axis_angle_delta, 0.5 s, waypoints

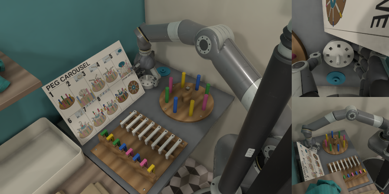R 533 549 17, 0 0 -100, 45 89 0, 88, tips 0 -62 175, 30 40 179, 0 49 178, -30 39 179. Base. Camera -388 292 847, 68 20 -71, 24 -97 -4

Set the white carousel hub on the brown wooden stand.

position: 0.0 -0.1 5.4; rotation: -0.80 0.60 0.04 0.1; gripper: 7.3; thumb: 0.0 3.1 -0.2; index: 0.0 -1.9 -0.4; middle: 0.0 -1.5 -0.2; ring: 0.0 -1.7 -0.3
base: 0.1 0.0 0.0
